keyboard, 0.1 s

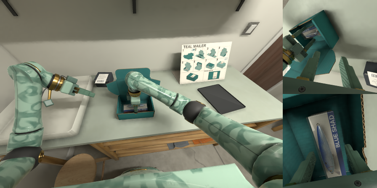R -36 490 334, -2 100 1, 9 1 -100, 60. L -260 358 317, 60 76 25, -71 36 61, 40. Base. Head -6 49. Camera 549, 0 75 66, 100 0 0

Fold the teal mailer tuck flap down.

R> d6 r14 s1 j4 L> d10 r7 w11 i5 e3 l5
